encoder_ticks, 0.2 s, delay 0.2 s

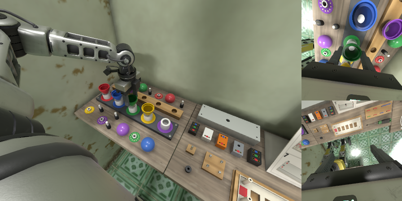R joints 13 124 20 121 -43 98 -143, 264 -305 1211, 0 0 -100, 0 -100 0, 110. L joints 108 69 -124 111 -91 71 -45, 390 334 919, 0 0 -100, 100 8 0, 55. Torso joints 440. Base. Head 33 46. Camera 107 44 1314, 58 38 -72, 55 -84 0
2194,3462,2280,3425,1557,3161,420,110,3271,2836,636,3312,1016,2860,1536,55,440,0,0,2048,2425,2568

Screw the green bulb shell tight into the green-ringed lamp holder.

2193,3463,2281,3425,1557,3160,420,110,3249,2843,657,3313,1009,2863,902,51,439,0,0,2048,2424,2568
